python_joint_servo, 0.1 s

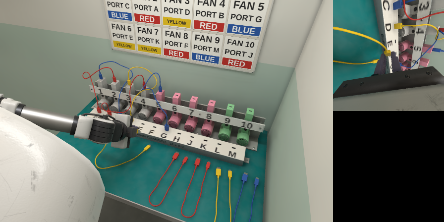R joints -83 105 113 142 151 51 -7, 677 95 86, 72 2 -70, 69 15 71, 16. Torso joints 644. Base. Camera 186 -260 691, 69 31 -65, 40 -92 -1
arm.servo_j([-1.442, 1.829, 1.970, 2.473, 2.642, 0.894, -0.123])
arm.gripper.move(0.016)
torso.move(0.644)
base.move(0.000, 0.000, 0.000)

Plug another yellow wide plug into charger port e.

arm.servo_j([-1.429, 1.869, 1.978, 2.454, 2.634, 0.855, 0.338])
arm.gripper.move(0.000)
torso.move(0.645)
